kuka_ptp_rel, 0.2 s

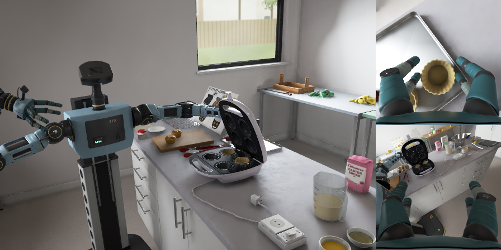R joints 23 73 43 119 -47 90 -84, 318 -268 406, 45 79 -41, 79 -57 -22, 112, tips 19 -66 131, 19 66 131, -19 66 131, -19 -66 131. L joints -37 84 40 63 -104 59 -74, 413 772 51, 38 37 -85, 70 -71 0, 68, tips 19 41 131, 19 -42 131, -19 -44 131, -19 43 131. Torso joints 676. Base. Camera 1547 -449 700, -79 53 -30, 56 82 -5

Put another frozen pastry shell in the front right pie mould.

L: GRIP(55.9)
L: SET_thumb({thumb_x 0.0, thumb_y -4.7, thumb_z 0.0})
L: SET_index({index_x 0.0, index_y 8.8, index_z 0.2})
L: SET_middle({middle_x 0.0, middle_y 11.1, middle_z 0.0})
L: SET_ring({ring_x 0.0, ring_y -9.5, ring_z 0.3})
